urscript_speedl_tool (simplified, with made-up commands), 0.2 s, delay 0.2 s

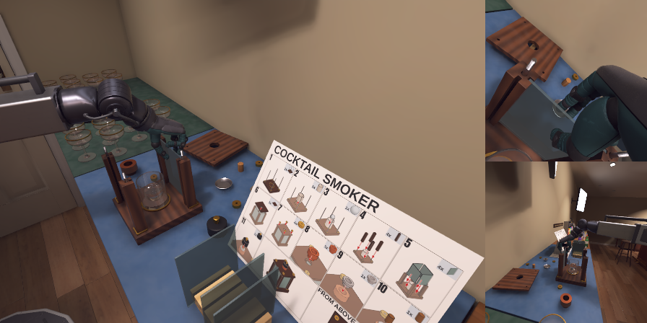R -211 423 673, 2 100 1, 70 -2 72, 22, tips 15 29 122, 24 66 123, 6 66 123, -9 30 74, -18 31 65. Base. Camera 1457, -1 56 83, 100 2 0

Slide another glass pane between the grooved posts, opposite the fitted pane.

speedl(in_tool([0.001, 0.001, -0.028, 0.00, 0.00, 0.00]), a=5)
rq_move(194)
set_thumb([-0.001, 0.005, 0.000])
set_index([0.000, 0.000, 0.000])
set_middle([0.000, 0.000, 0.000])
set_ring([0.000, 0.000, 0.000])
set_little([0.000, 0.000, 0.000])
set_base([0.000, 0.000, 0.00])
